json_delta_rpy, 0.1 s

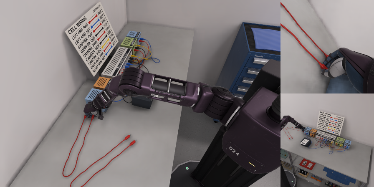R 348 -663 15, -13 -11 -99, 65 -76 0, 12, tips 12 27 105, 20 52 106, 6 51 106, -8 34 55, -18 33 50. Base. Camera 548 -50 831, -46 -50 -73, -74 68 0

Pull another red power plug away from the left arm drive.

{"arm": {"grip": 0.00, "thumb": {"thumb_x": 0.0, "thumb_y": 1.0, "thumb_z": 0.0}, "index": {"index_x": 0.1, "index_y": -1.3, "index_z": 0.1}, "middle": {"middle_x": 0.0, "middle_y": -1.3, "middle_z": 0.1}}}
